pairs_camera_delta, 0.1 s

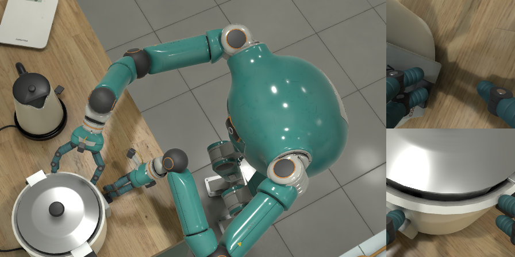R -332 127 1614, -38 86 33, -92 -36 -11, 94, tips 0 -56 145, 12 56 146, -12 55 147. L -229 169 1708, -77 33 55, 42 -38 82, 52, tips 0 36 145, 12 -35 147, -12 -31 147. Camera 1700, 9 -42 -90

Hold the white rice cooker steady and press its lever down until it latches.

R: position x=+1 y=+0 z=+1 rotation rx=+0.3 ry=+0.7 rz=-0.6 grip=-15 thumb thumb_x=+0 thumb_y=+0 thumb_z=+1 index index_x=+0 index_y=-9 index_z=+1 middle middle_x=+0 middle_y=+0 middle_z=+0 | L: position x=+11 y=-11 z=-17 rotation rx=+0.3 ry=+0.2 rz=+0.0 grip=+17 thumb thumb_x=+0 thumb_y=+10 thumb_z=+0 index index_x=+0 index_y=-11 index_z=+0 middle middle_x=+0 middle_y=-12 middle_z=+0
